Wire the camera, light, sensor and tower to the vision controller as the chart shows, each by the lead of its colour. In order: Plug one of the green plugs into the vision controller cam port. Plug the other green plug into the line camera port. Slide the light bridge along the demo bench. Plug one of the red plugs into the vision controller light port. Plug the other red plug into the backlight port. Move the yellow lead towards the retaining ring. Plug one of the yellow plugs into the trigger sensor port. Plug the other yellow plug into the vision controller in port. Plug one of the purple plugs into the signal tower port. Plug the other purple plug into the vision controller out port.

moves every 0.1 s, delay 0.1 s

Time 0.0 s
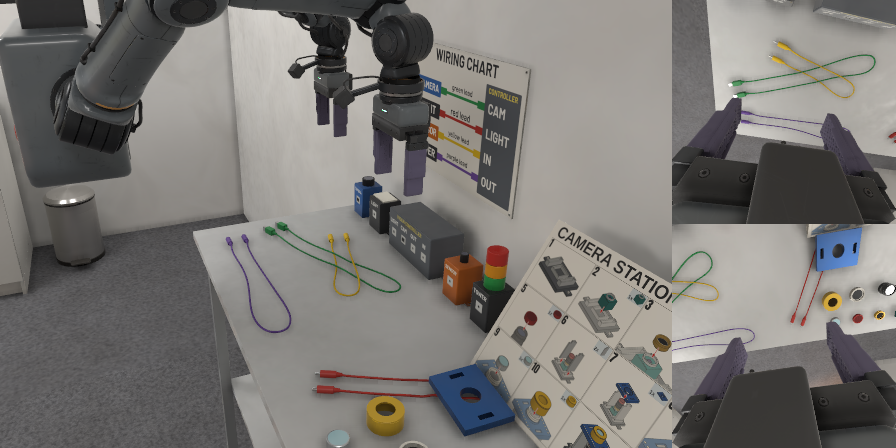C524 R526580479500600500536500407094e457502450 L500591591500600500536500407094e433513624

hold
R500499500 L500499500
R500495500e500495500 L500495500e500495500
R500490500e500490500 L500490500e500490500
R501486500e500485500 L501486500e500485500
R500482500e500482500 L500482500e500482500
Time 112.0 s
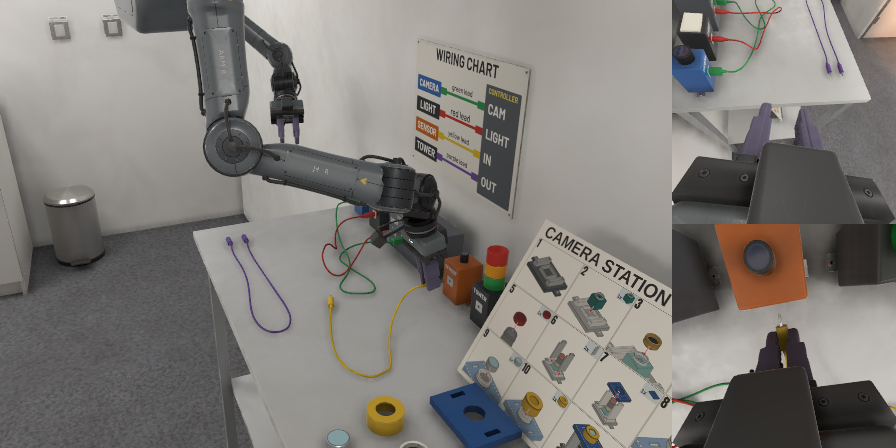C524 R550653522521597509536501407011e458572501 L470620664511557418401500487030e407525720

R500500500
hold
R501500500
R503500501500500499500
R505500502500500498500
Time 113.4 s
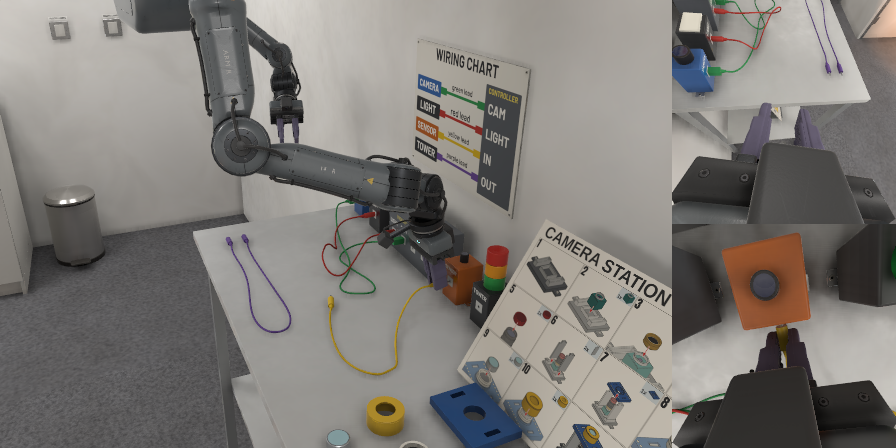C524 R554653523522597508536500407011e462572502 L470620664511557418401500487030e407525720

R511497505
R513496506
R512496505
R514495506
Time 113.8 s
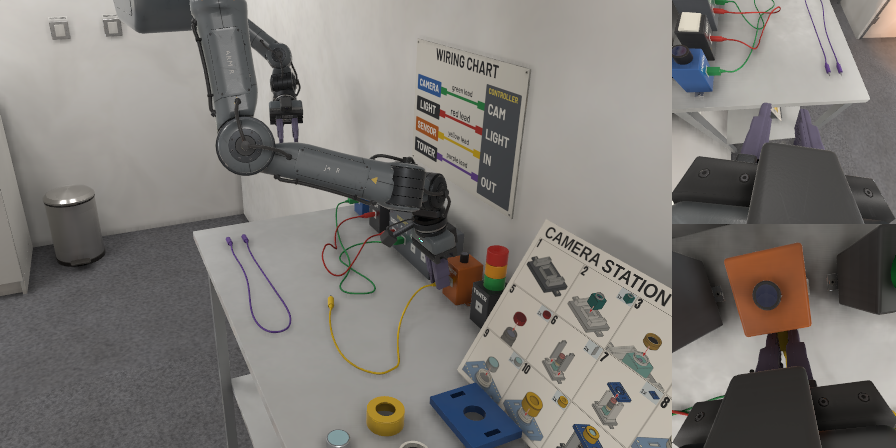C524 R555653524521597508536500407011e464572503 L469620664511557418401500487030e407525720

R515495506
hold
hold
R508496504
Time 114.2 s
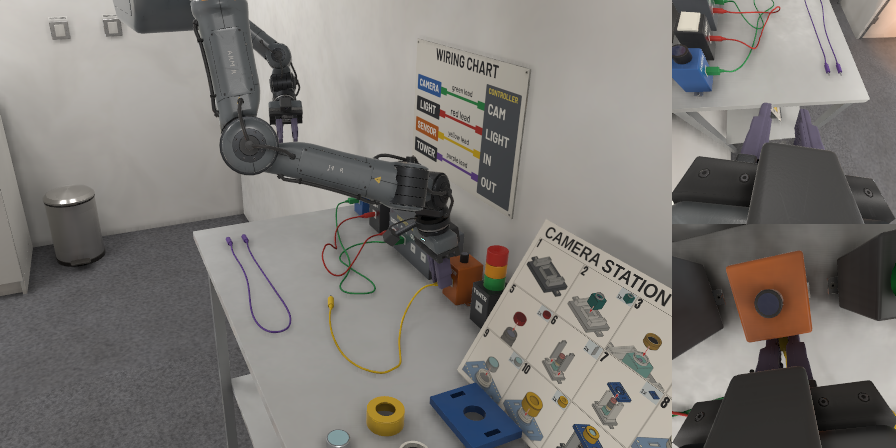C524 R556653524520598508536500407011e466572504 L469620664510557418401500487030e407525720

R505498502
R502499501
R499499500
hold
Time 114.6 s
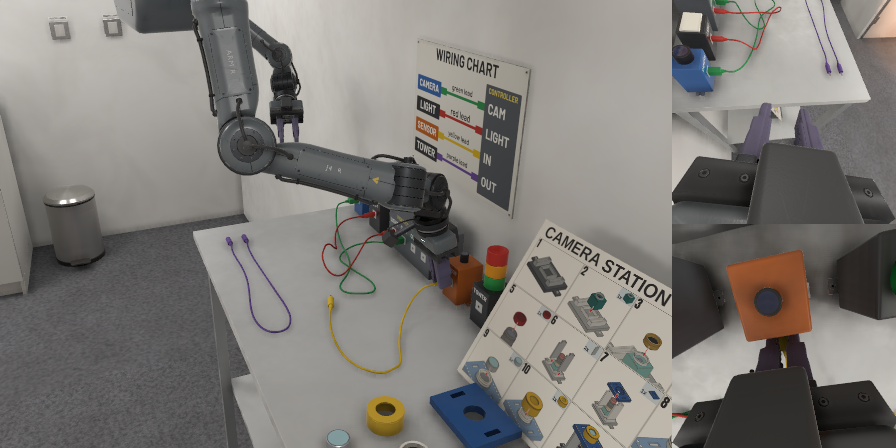C524 R556653524522597508536500407011e464572503 L470620664511557418401500487030e407525720

hold
hold
R500500500500500500500
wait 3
R499500500500500500515
hold
hold
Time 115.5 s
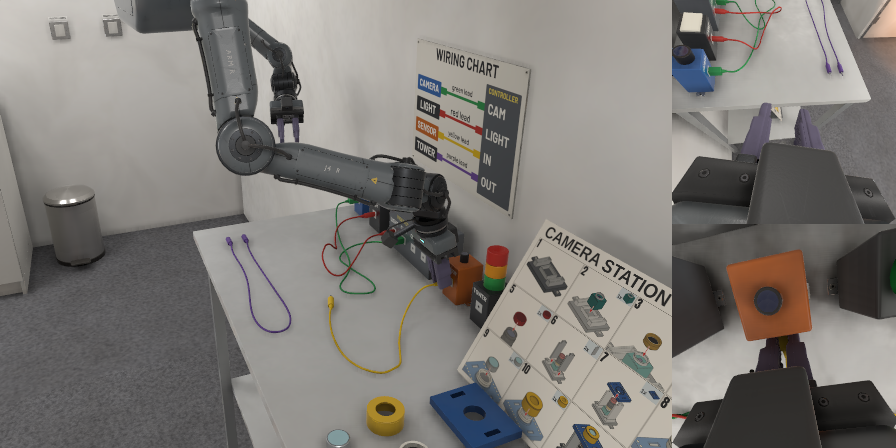C524 R556653524523597509536500407011e463572502 L470620664511557418401500487030e407525720

hold
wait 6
R501500500
hold
hold
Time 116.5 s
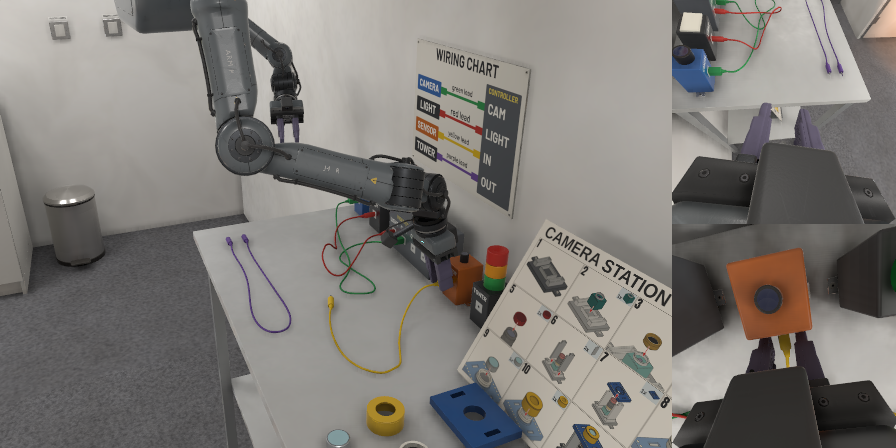C524 R556653524523597509536500407026e463572502 L470620664511557418401500487030e407525720

hold
R494487498500499500500
R486476496500496500500
R475475496500485500500
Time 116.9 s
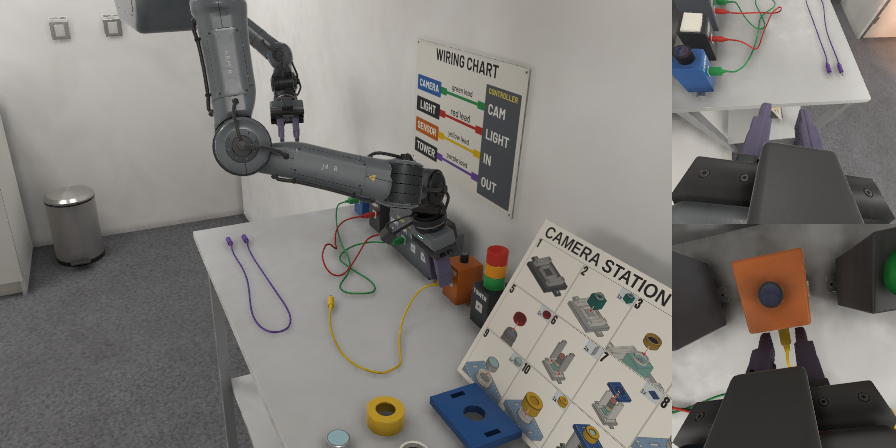C524 R554649524523597509537500407026e462572502 L470620664511557418401500487030e407525720

R465480497500474501500
R455486497499468501500
R447493497499467501500
R442498497500468501500
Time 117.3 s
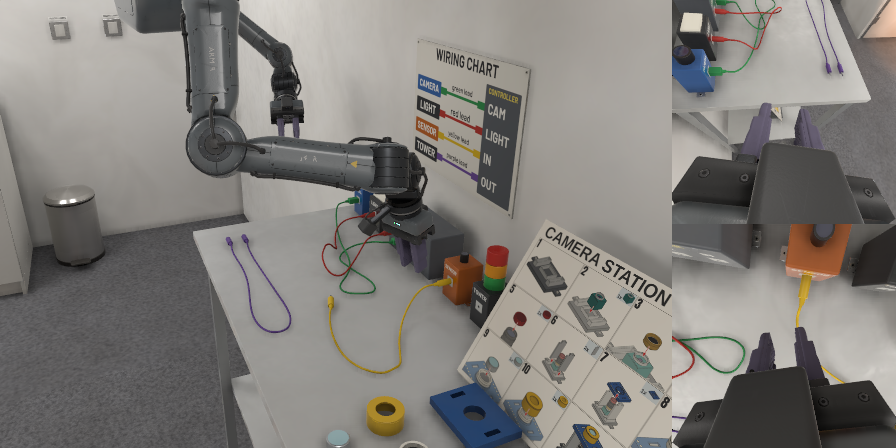C524 R538641522518597516570499428026e453570496 L470620664511557418401500487030e407525720

R440501498500470501500
R441504498499469501500e466483480
R444506498499468501500e471482482
R455507498500470501500e481484484
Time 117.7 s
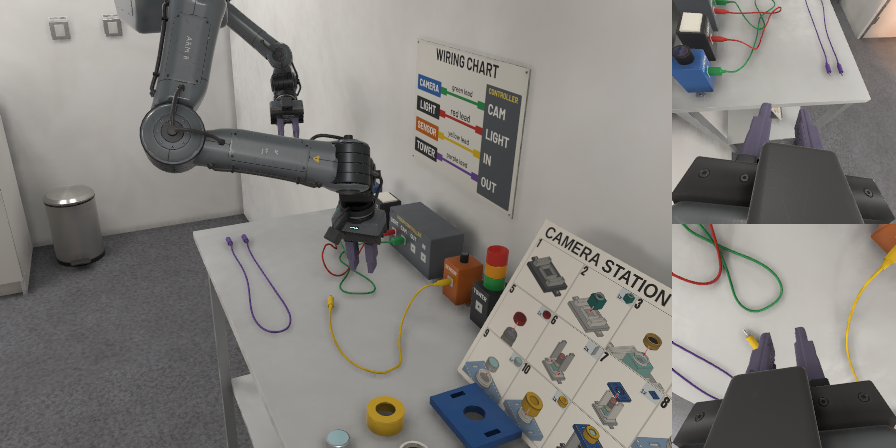C524 R512642522508598520595499468026e438563486 L470620664511557418401500487030e407525720

R466509498500475501500
R480514499500484500500
R488518499500492500500
R494512500
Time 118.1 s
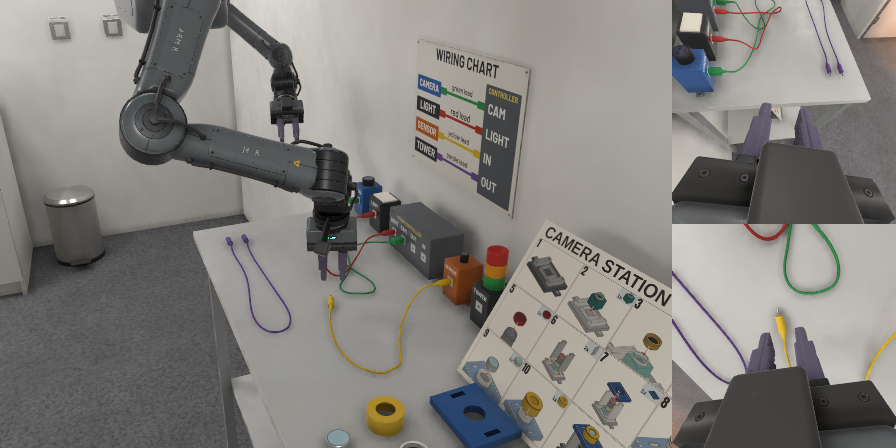C524 R499647521501598522600499500026e432558481 L470620664511557418401500487030e407525720

hold
hold
hold
hold
R501509499
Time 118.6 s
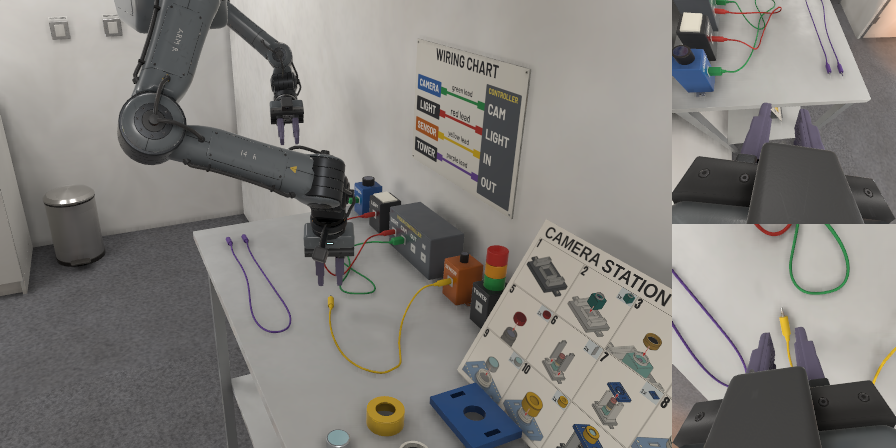C524 R498649521500598522600499501026e431558481 L470620664511557418401500487030e407525720

R501519499500501501500
R500524500
R500525500
R500520499
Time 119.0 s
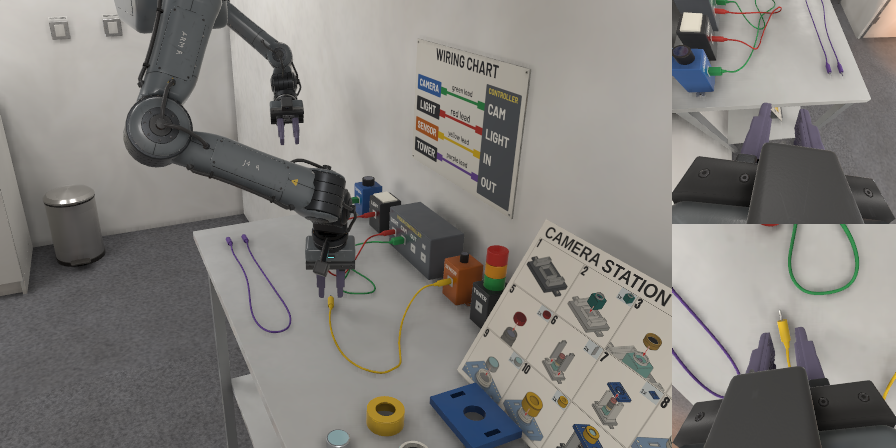C524 R498659521500598522600500500026e433560483 L470620664511557418401500487030e407525720

R500514500
R500507500
R500502500
hold
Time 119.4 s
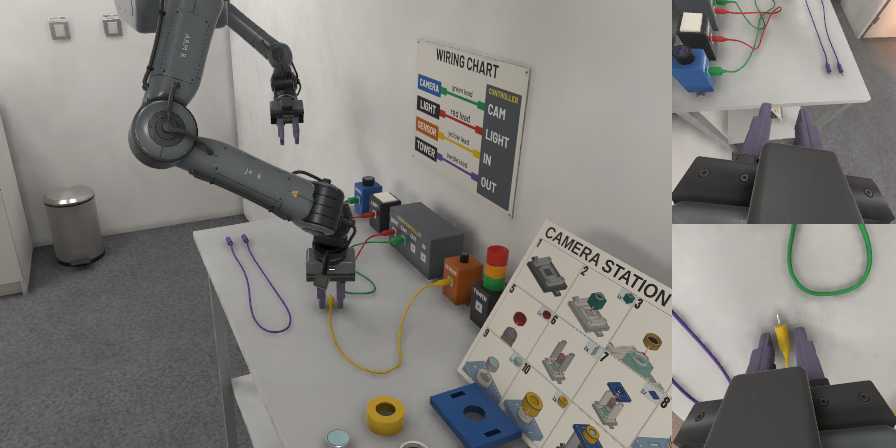C524 R498663521500598522600500500026e434561484 L470620664511557418401500487030e407525720

R500500500500500500474
hold
hold
hold
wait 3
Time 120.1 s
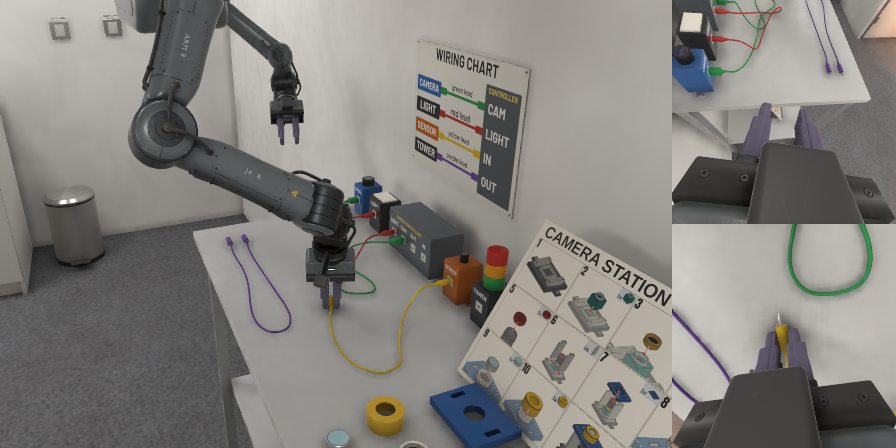C524 R498663521500598522600500500011e434561484 L470620664511557418401500487030e407525720

hold
R501486501500502500500
R503473503500506500500e490498500
R510472507500517500500e488503510
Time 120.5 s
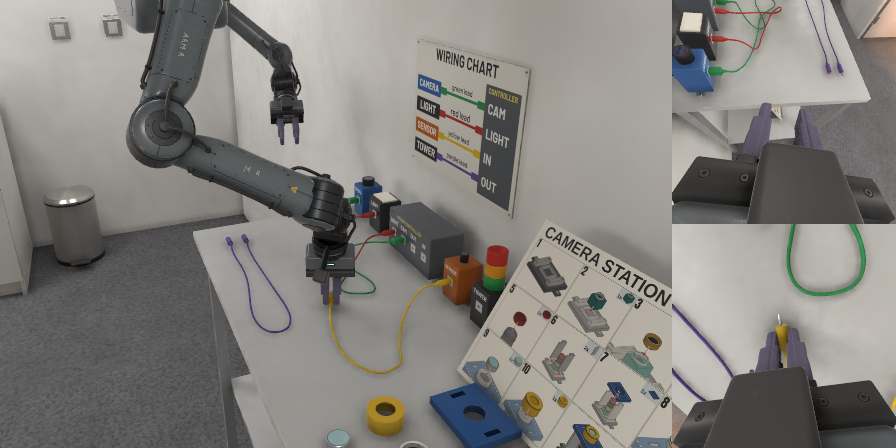C524 R499658521501598522600500497011e433560484 L470620664511557418401500487030e407525720

R518477514500529500500
R526483522500534500500
R532488526500535500500
R538491529500535500500
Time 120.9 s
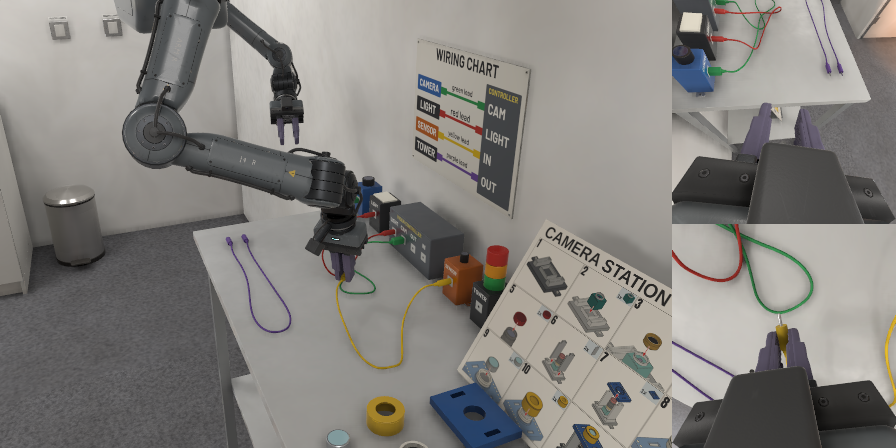C524 R510649530511598519587500450011e430566495 L470620664511557418401500487030e407525720

R540494531500534500500
R539498530500534500500
R537502526500533499500
R536507522499525499500
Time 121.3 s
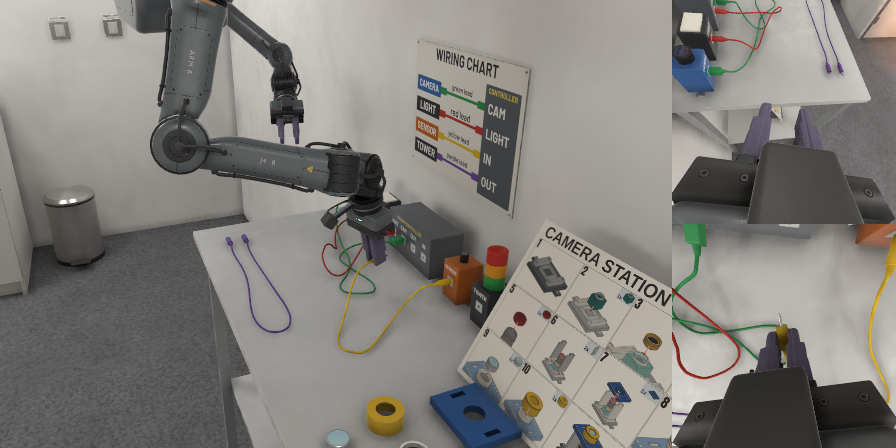C524 R525648541517598513556501417011e435572508 L470620664511557418401500487030e407525720

R534511517499517499500
R528511512500509499500
R519510508500502500500
R509506503
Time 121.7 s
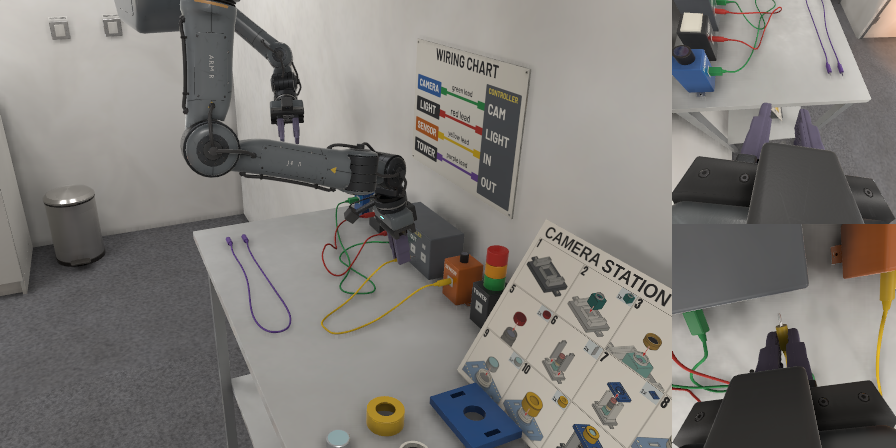C524 R539653548520598508536500407011e448575513 L470620664511557418401500487030e407525720

R503502501
hold
hold
hold
R502499501
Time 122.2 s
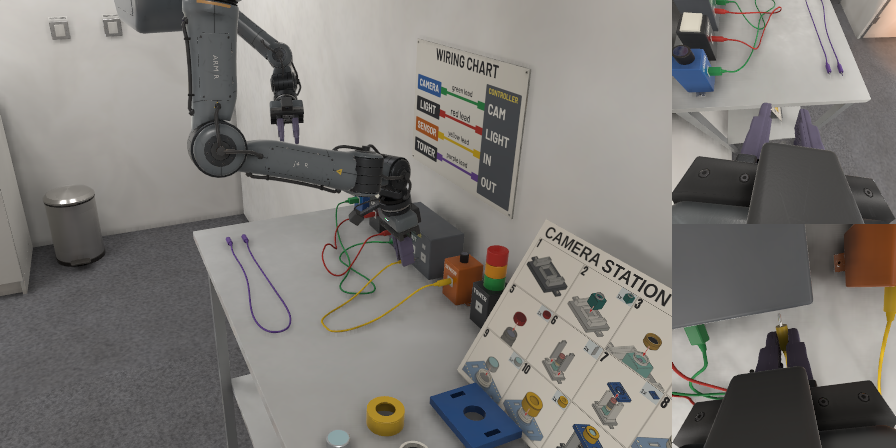C524 R540653548520598508536500407011e449575513 L470620664511557418401500487030e407525720

R505499502
R506499502
R505500502
R505500502
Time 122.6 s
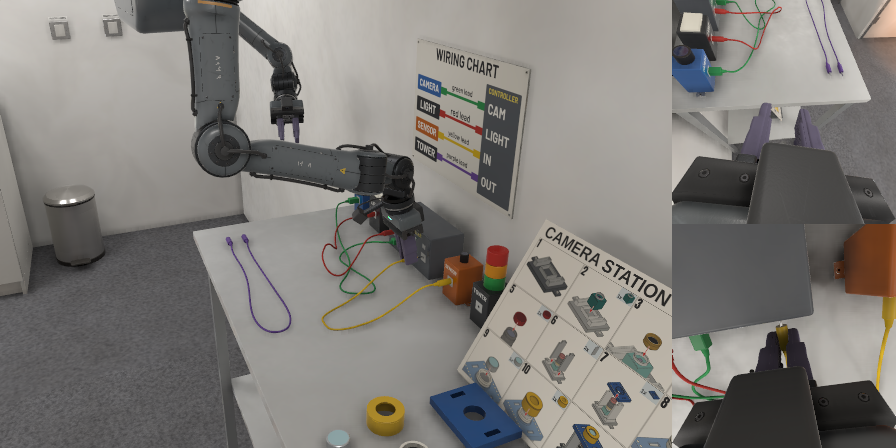C524 R542653549520598508537500407011e451576514 L470620664511557418401500487030e407525720

R505499502
R505499502
hold
R503498502
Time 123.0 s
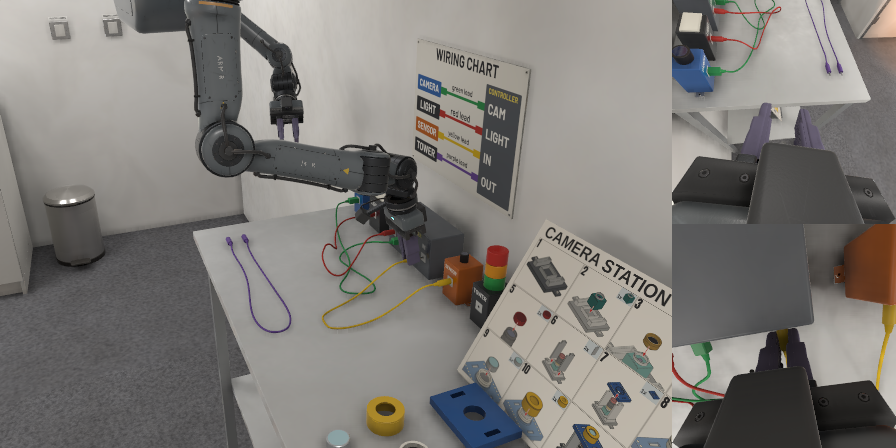C524 R543653549519598507536500407011e452576515 L470620664511557418401500487030e407525720

hold
hold
R507498503
R511497505
R512496505
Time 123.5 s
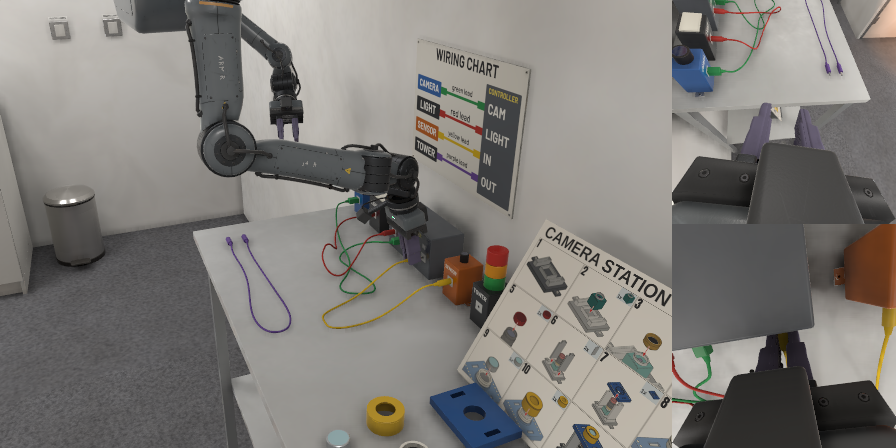C524 R544653550519598507537500407011e454576516 L470620664511557418401500487030e407525720

R512496505
R513495506
R514495506
R512495505
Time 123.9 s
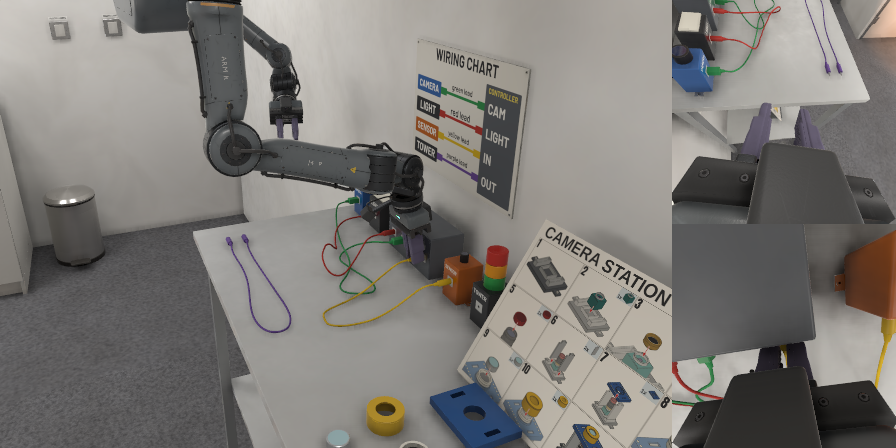C524 R546653550518598507537500407011e456576517 L470620664511557418401500487030e407525720

R511495505
R508496504
R504498502
R501499501
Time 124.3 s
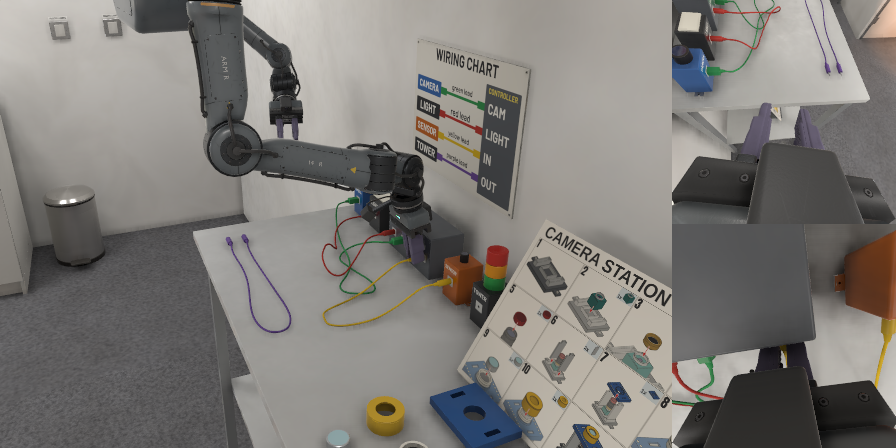C524 R546653550518598507536500407011e456576517 L470620664511557418401500487030e407525720

R499499500
R498499500
R498499500501500499500
hold
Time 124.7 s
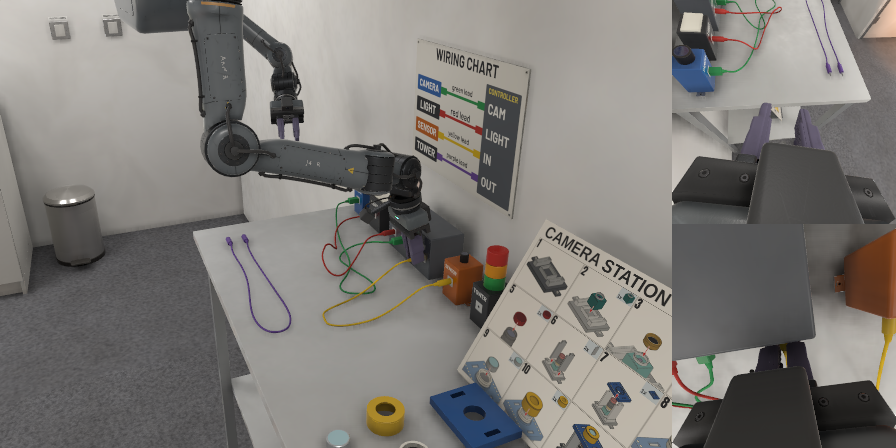C524 R546653550520598508536500407011e454576515 L470620664511557418401500487030e407525720

hold
R500500500
hold
hold
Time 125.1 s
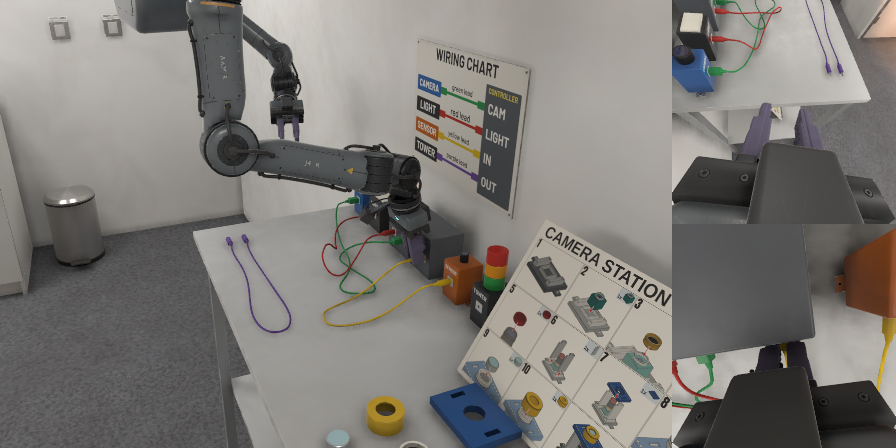C524 R546653550521597508536500407011e454576515 L470620664511557418401500487030e407525720

hold
R499500499500500500514
hold
hold
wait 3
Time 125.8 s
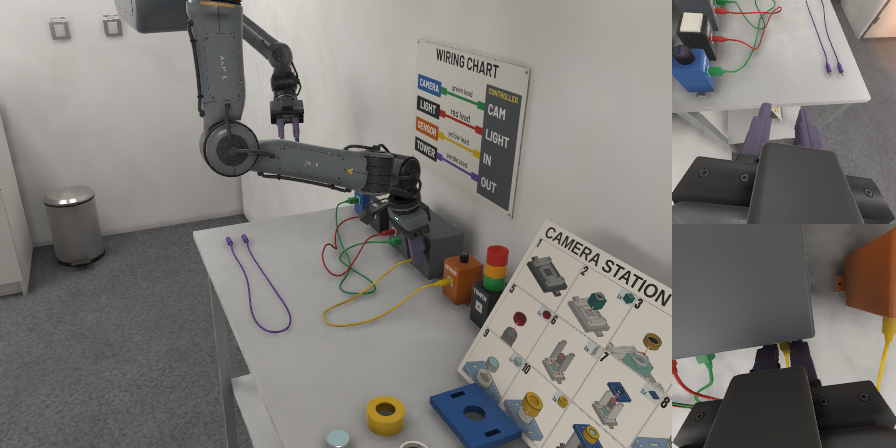C524 R545653550521597508536500407024e454576515 L470620664511557418401500487030e407525720

hold
hold
R496486500
R490471500
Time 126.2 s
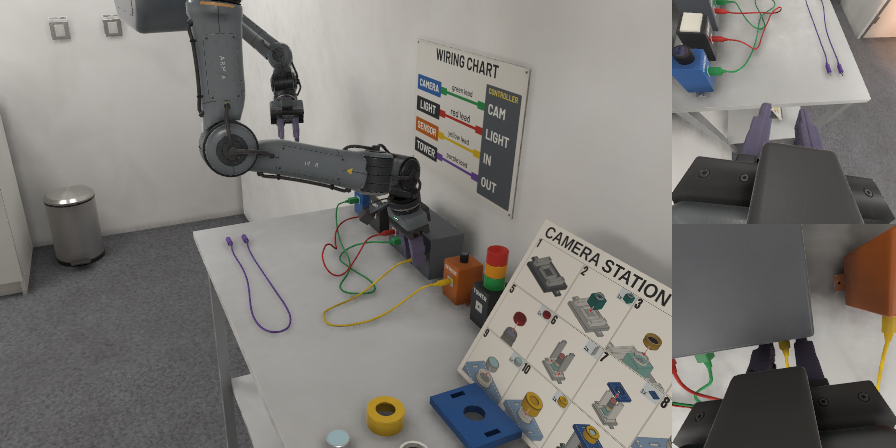C524 R545653550521598508536500407025e454576515 L470620664511557418401500487030e407525720

R478465504
R466465510499498500500
R455472517499489500500
R448482522500479501500
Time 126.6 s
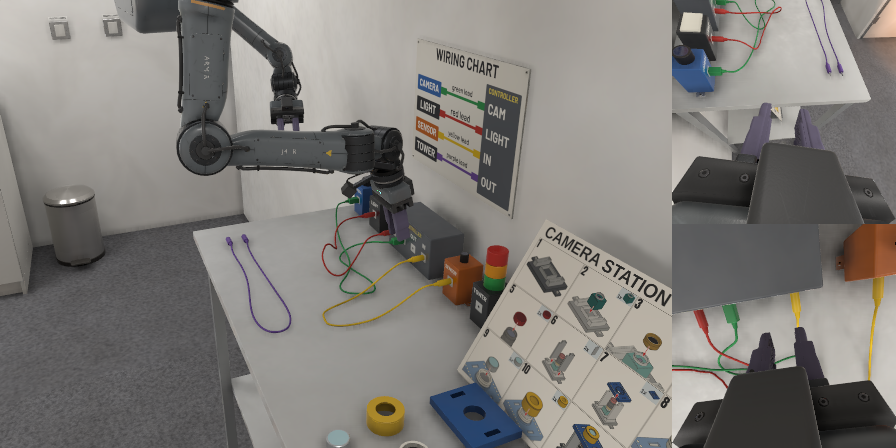C524 R531636555521597509543499410025e438575518 L470620664511557418401500487030e407525720

R445491525500474501500
R444495527500472500500
R445497526500473500500
R445499526500474501500
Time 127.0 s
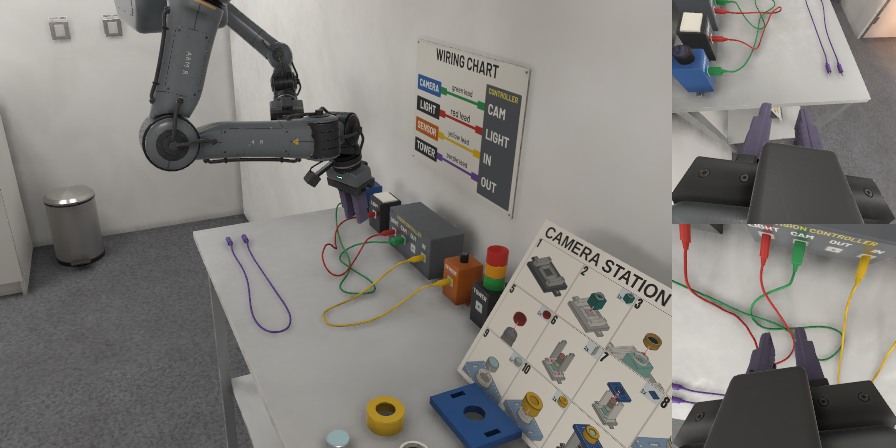C524 R510633564516597515571499430025e428572513 L470620664511557418401500487030e407525720

R445500528500474501500
R444501528500475500500
R443503527500475500500
R443503526500474501500
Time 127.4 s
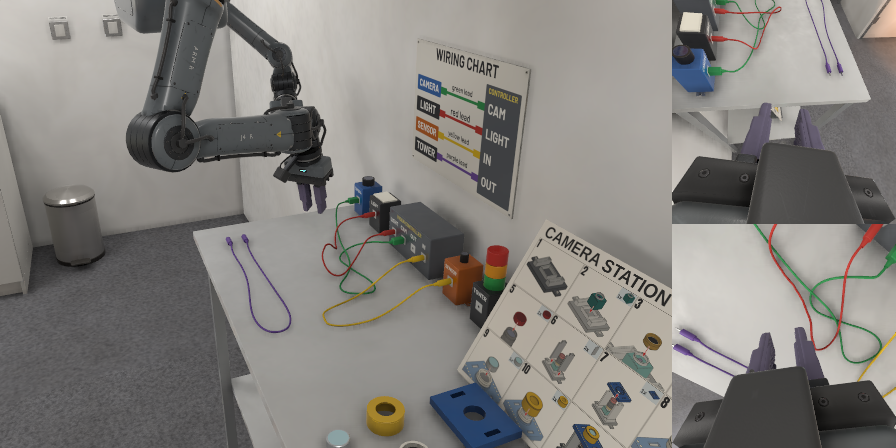C524 R487633577510598520592499461025e431566496 L470620664511557418401500487030e407525720

R443505527501473501500
R444506527501472501500
R447509524500469500500
R449512523500468500500
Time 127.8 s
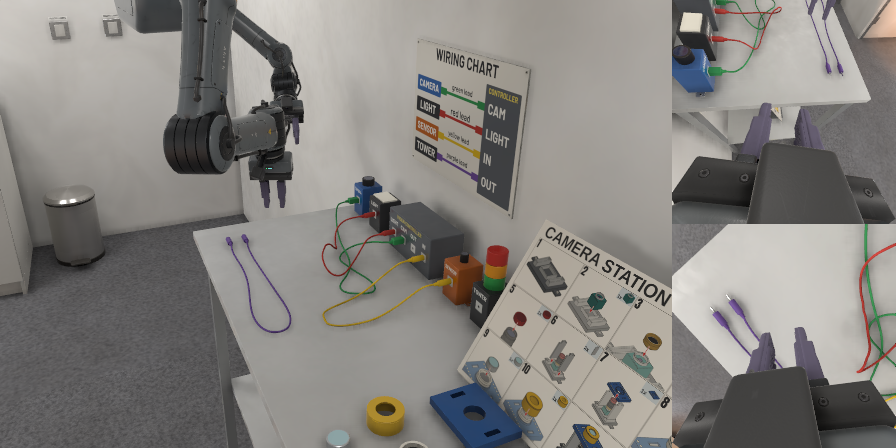C524 R460635590499598522600499508025e451567490 L470620664511557418401500487030e407525720

R457520520500476501500
R465526516500485501500
R480527509500493500500
R493524503
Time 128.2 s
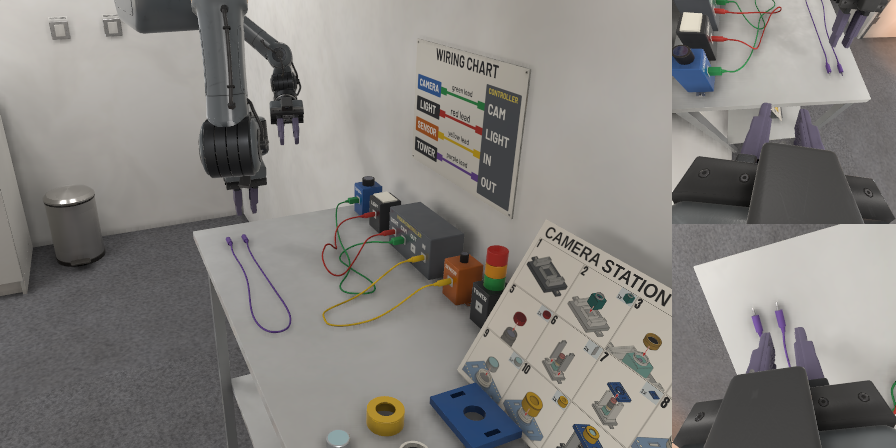C524 R446644596493598521594499533025e458570497 L470620664511557418401500487030e407525720

R499514500
hold
hold
R500510500500499501500
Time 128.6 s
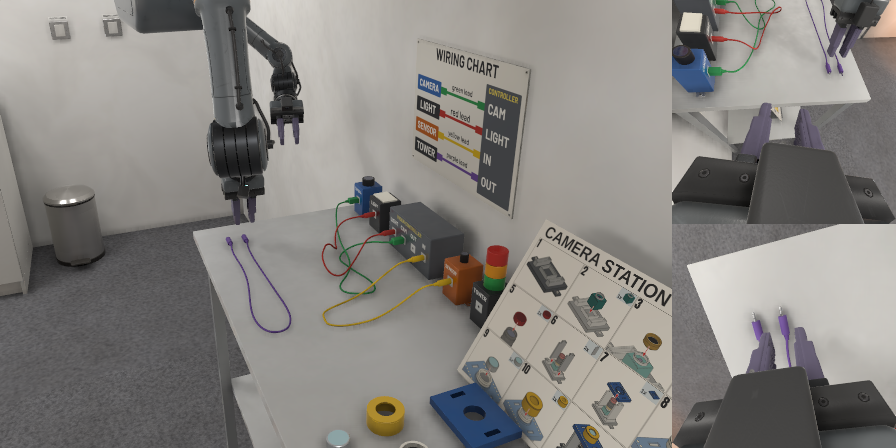C524 R445649597493598521594499533025e461571499 L470620664511557418401500487030e407525720

R499520501500498501500
R499524501
R500524500500499500500
R501520500
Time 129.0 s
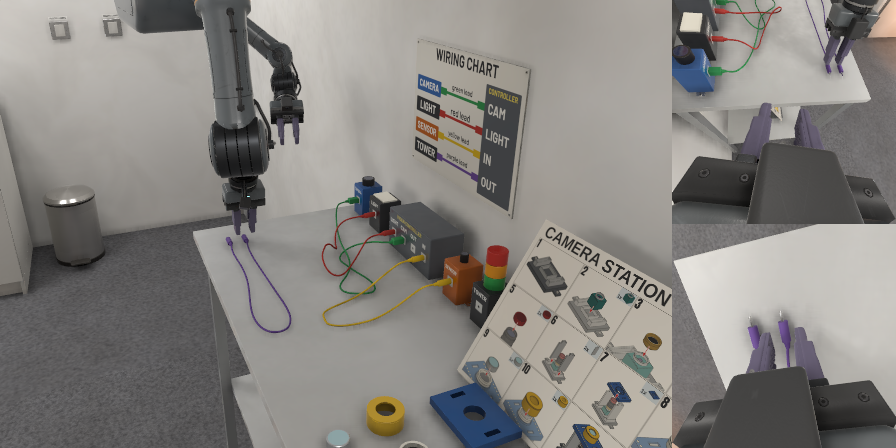C524 R445659597492598520594500535025e461572503 L470620664511557418401500487030e407525720

R500514500
R500507500
R500502499
hold
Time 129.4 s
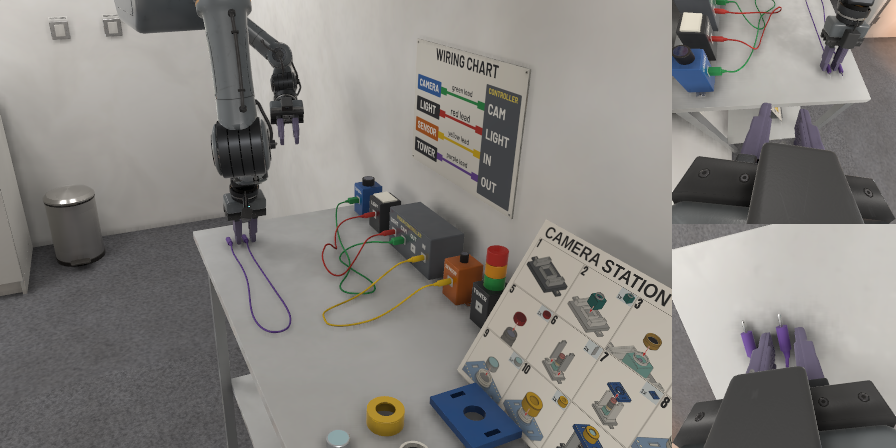C524 R445663597492598520594500535025e461573504 L470620664511557418401500487030e407525720

R500500500500500500474
R500500500
hold
hold
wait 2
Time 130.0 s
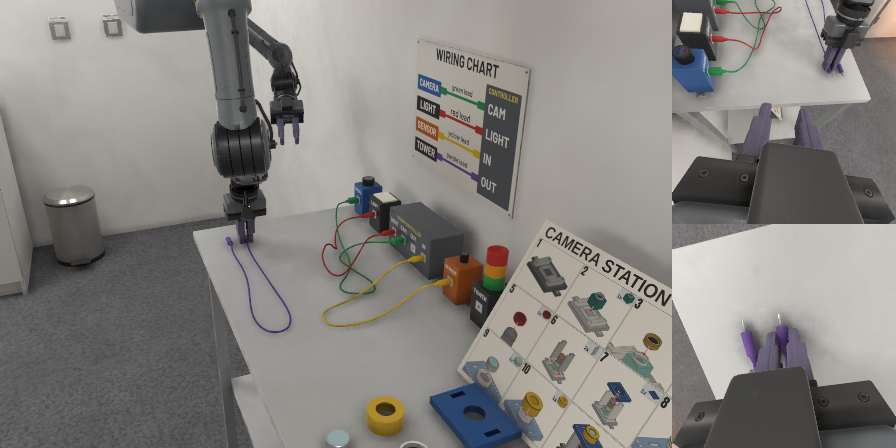C524 R445663597492598520594500535012e461573504 L470620664511557418401500487030e407525720

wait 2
R503488497500502500500
R507476493500505500500
R520475480500514500500
R533480469500524500500
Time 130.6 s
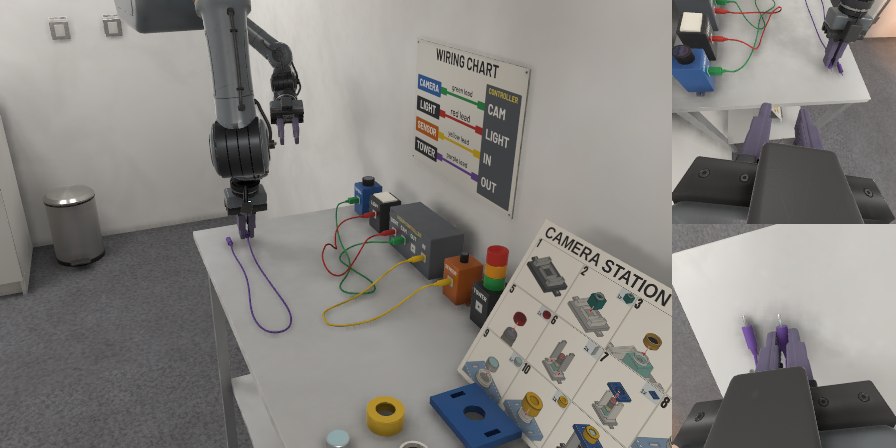C524 R446657596493598521595500532012e461571500 L470620664511557418401500487030e407525720

R540486461500526500500
R541491460500523500500
R542494460500519500500
R543496459500517500500
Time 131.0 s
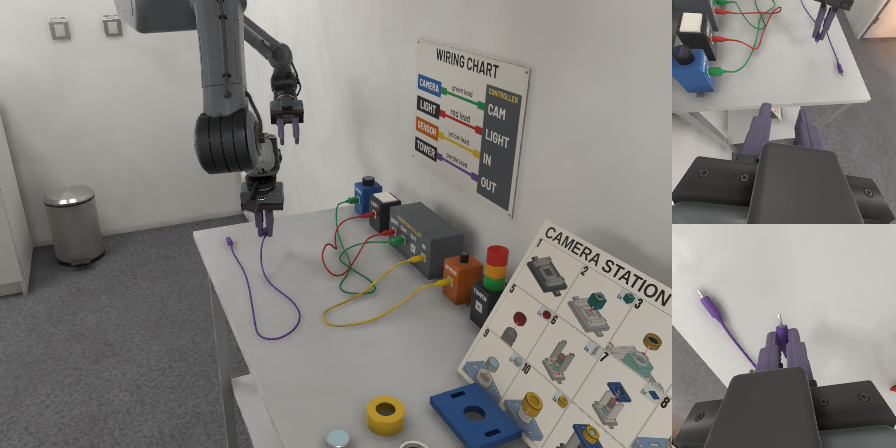C524 R464650578501598522600501494012e459561481 L470620664511557418401500487030e407525720

R543497459500516500500e507479474
R542497460500515500500e510479477
R542497460499514499500e511479479
R541498459499514500500e511479482
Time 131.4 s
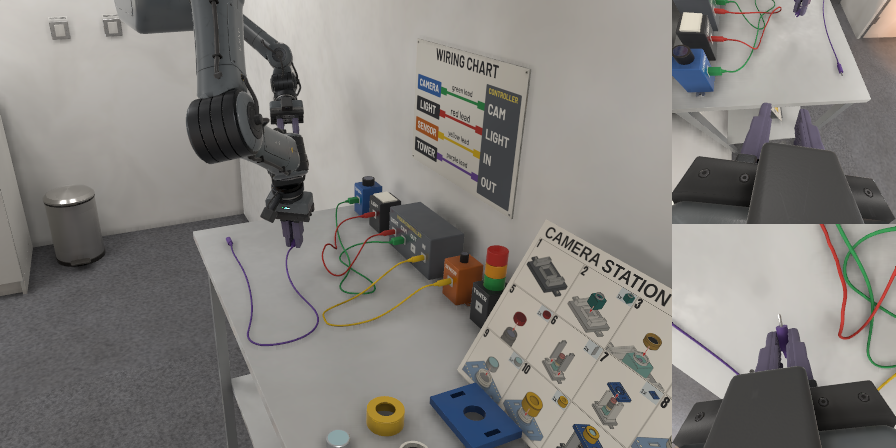C524 R480649562505597522596501473012e461554472 L470620664511557418401500487030e407525720

R542498459500513500500
R542498459500513500500
R542499460500513500500
R542499460500514500500
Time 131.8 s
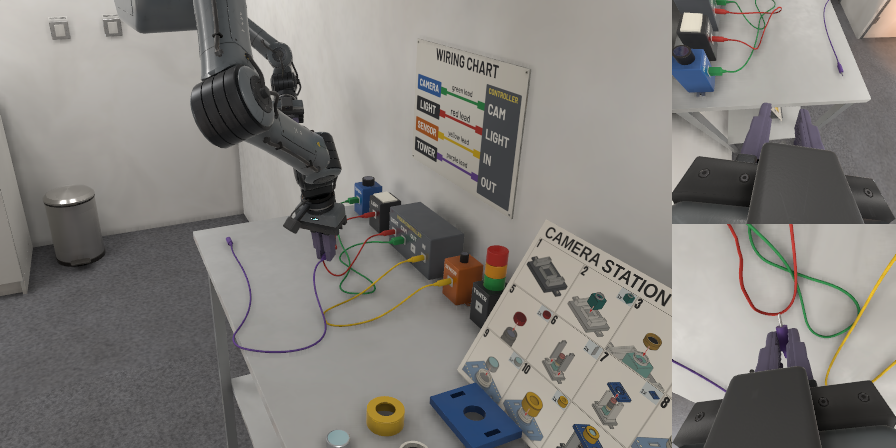C524 R501648541510598519587500451012e467542464 L470620664511557418401500487030e407525720

R543499460500514500500
R543499460500514500500
R543500460499515500500
R543500460499515500500
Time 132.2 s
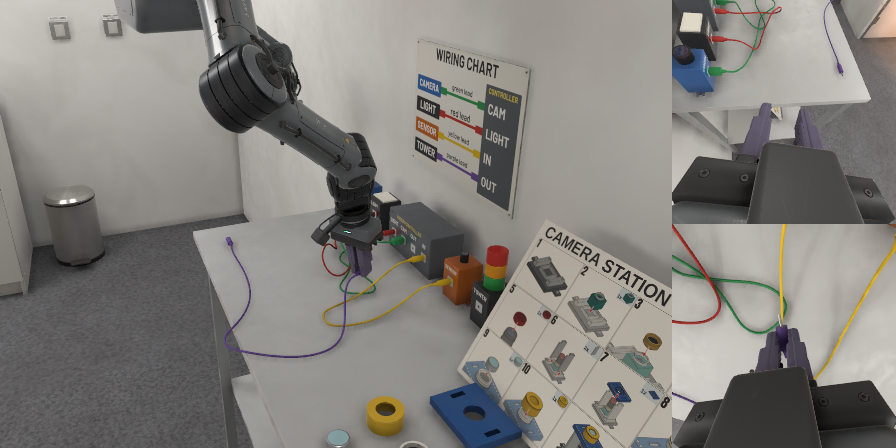C524 R517648526514598517577501436012e471538461 L470620664511557418401500487030e407525720

R544500461500516499500
R545501462500518499500
R545503464500521500500
R546505468500521500500
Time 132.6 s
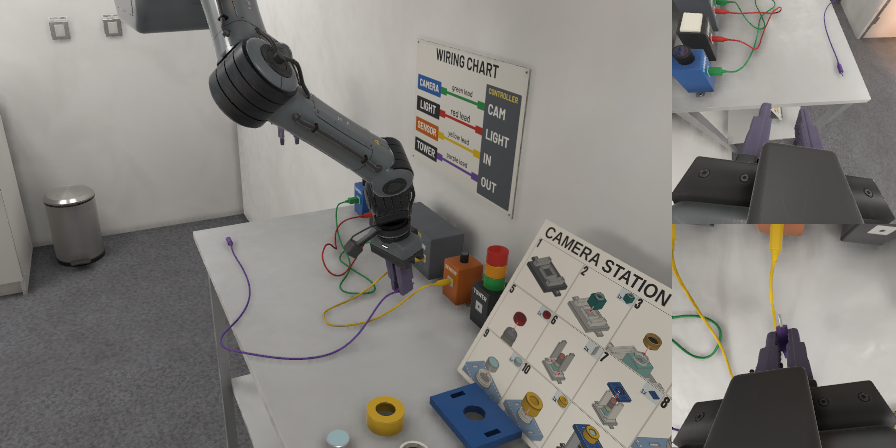C524 R539648506518598512555500416012e475538463 L470620664511557418401500487030e407525720

R543507477499515500500
R537509487499509500500
R528510497
R519509503
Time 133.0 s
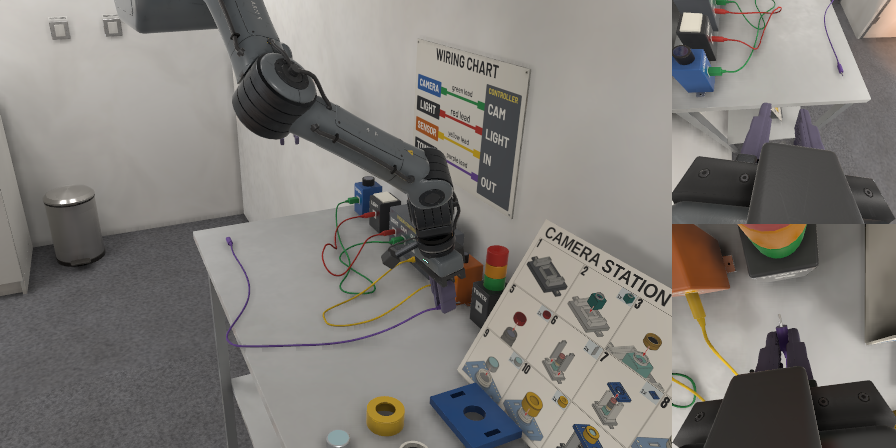C524 R555651497520598508537500407012e481543469 L470620664511557418401500487030e407525720

R510505503
hold
hold
hold
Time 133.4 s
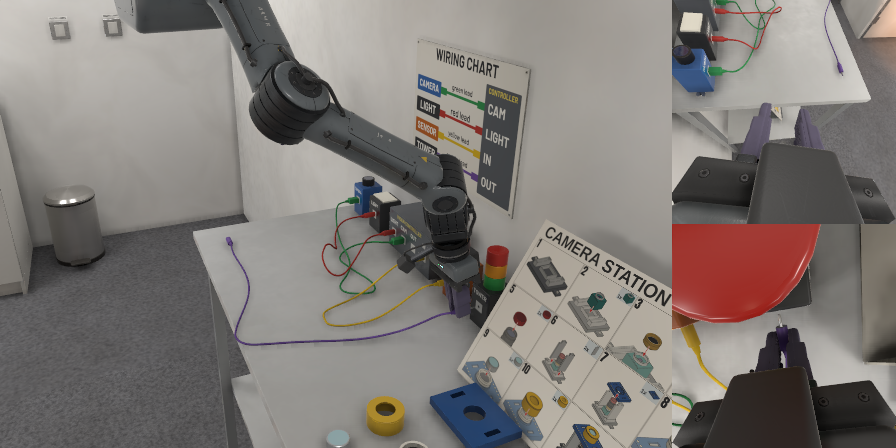C524 R560653498520598508537500407012e485546473 L470620664511557418401500487030e407525720

hold
hold
R502500500500501500500
R504499500
R506499501
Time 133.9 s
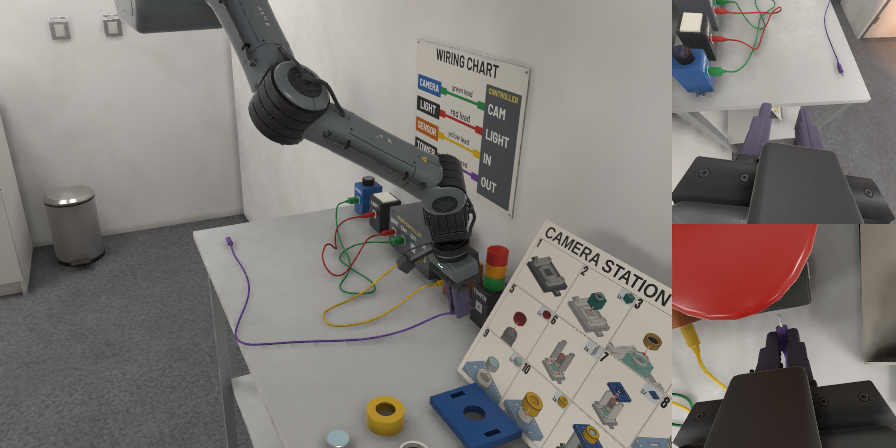C524 R560653498520598508536500407012e485546474 L470620664511557418401500487030e407525720

R506499502
R505499503
R505499502
R505499502
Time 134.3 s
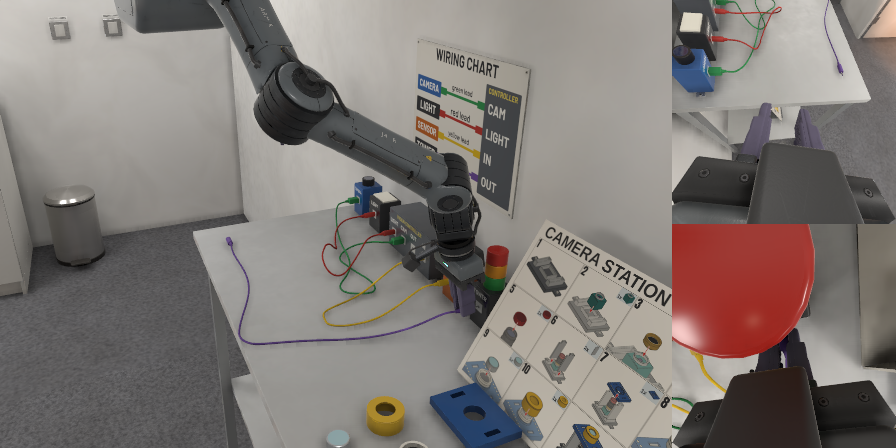C524 R562653499520598508536500407012e487547475 L470620664511557418401500487030e407525720

hold
hold
hold
R507498503
R510497504
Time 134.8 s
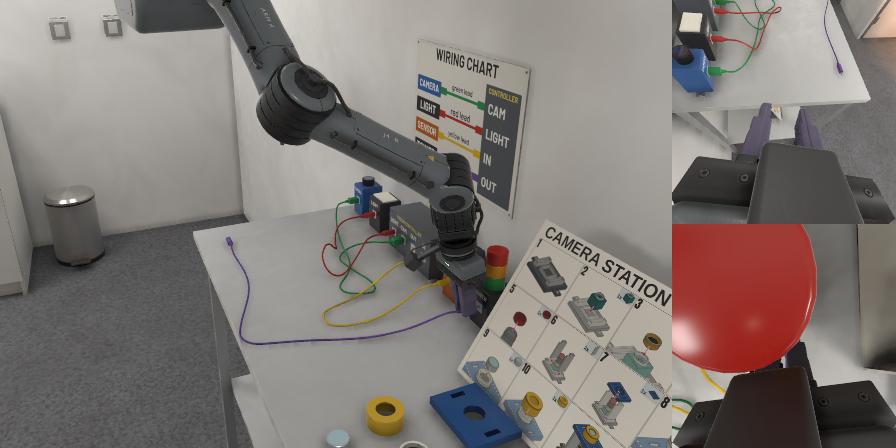C524 R563653499519598507536500407012e487547475 L470620664511557418401500487030e407525720

R512497505
R512496505501500499500
R513496505
R515496506
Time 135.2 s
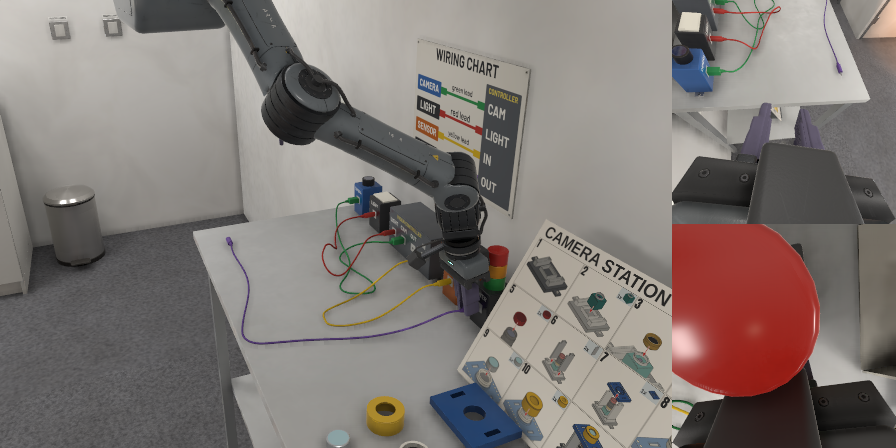C524 R564653499518598507536500407012e490548477 L470620664510557418401500487030e407525720

hold
hold
R507497503
R504498501
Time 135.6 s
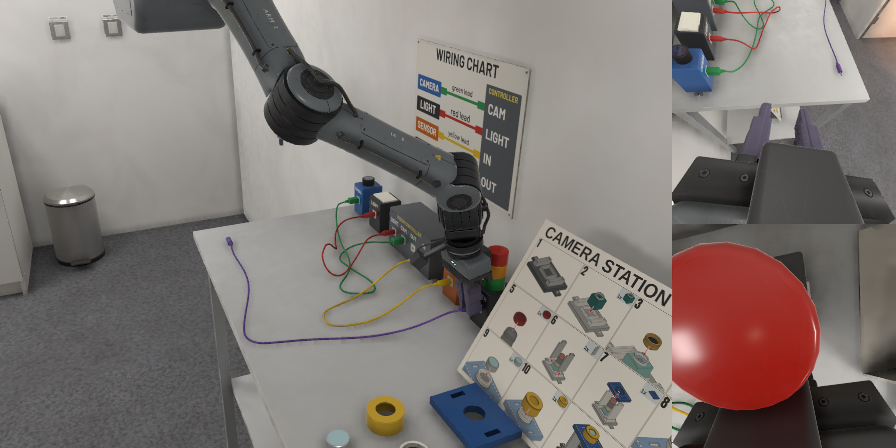C524 R565653500518598507536500407012e490548478 L469620664511557418401500487030e407525720

R501499500
R499500500
R498500500
hold
